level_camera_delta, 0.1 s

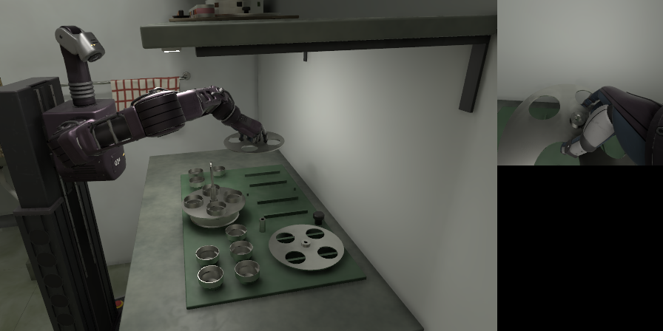R 9 361 1035, 11 89 44, 97 0 -24, 43, tips 12 1 104, 12 75 106, 6 37 52, -9 35 47, -18 35 43. Base. Camera 1424, -1 39 92, 100 3 0

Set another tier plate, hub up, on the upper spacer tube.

R469483455500483500485t500512501i501489501m500500500r500500500l500500500 B500500500
